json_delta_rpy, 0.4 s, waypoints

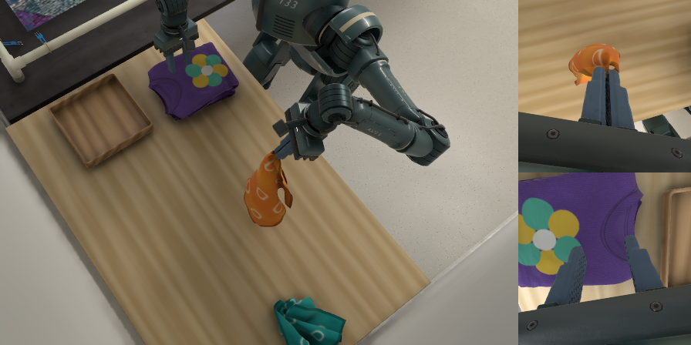R 371 -72 979, 10 15 -98, 99 9 12, 40. L 380 366 1170, 37 -21 -91, -45 -89 2, 2. Base. Camera 789 751 2298, -28 -30 -91, -80 60 4

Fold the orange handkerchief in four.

{"right": {"position": {"x": -0.1, "y": 0.0, "z": -0.4}, "rotation": {"roll": 0.1, "pitch": 0.0, "yaw": 0.0}}, "left": {"position": {"x": 24.2, "y": -61.4, "z": 33.3}, "rotation": {"roll": -2.8, "pitch": -5.0, "yaw": -12.5}, "grip": 0.01}, "base": {"forward": -0.3, "left": -0.2, "turn_left": 0.0}}
